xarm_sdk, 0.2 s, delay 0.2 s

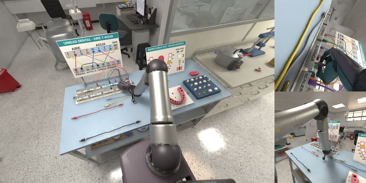R 725 18 871, 90 -21 -39, 26 96 7, 1, tips 17 35 106, 19 57 108, 6 45 62, -10 43 56, -22 42 51. Base. Camera 15 128 1605, 60 -21 -77, -33 -94 0
arm.set_servo_cartesian([725.2, 18.5, 870.8, 169.4, 66.7, 155.4])
arm.set_gripper_position(13)
arm.move_thumb(16.7, 34.8, 105.7)
arm.move_index(19.4, 57.3, 107.7)
arm.move_middle(6.4, 45.2, 62.5)
arm.move_ring(-10.5, 43.4, 55.7)
arm.move_little(-22.1, 42.2, 50.6)
base.move(0.0, 0.0, 0.0)

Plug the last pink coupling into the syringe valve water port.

arm.set_servo_cartesian([724.1, 12.6, 850.2, 169.8, 66.5, 155.7])
arm.set_gripper_position(0)
arm.move_thumb(21.8, 61.3, 88.1)
arm.move_index(24.1, 32.9, 88.7)
arm.move_middle(6.4, 44.8, 63.0)
arm.move_ring(-10.4, 43.2, 55.5)
arm.move_little(-21.1, 41.3, 51.6)
base.move(0.1, -0.1, 0.0)
